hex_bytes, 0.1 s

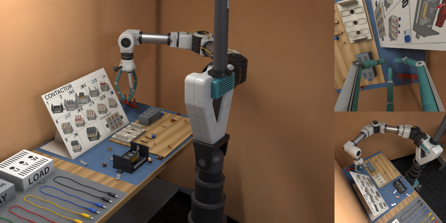R -177 950 2203, 0 100 -1, -34 1 94, 25, tips 0 -19 199, 17 9 200, -17 9 200. Base. Camera 1886, 1 42 91, 100 -2 0

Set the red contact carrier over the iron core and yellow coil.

79D9557F7800800800DA8800800800800800800800800800800800800
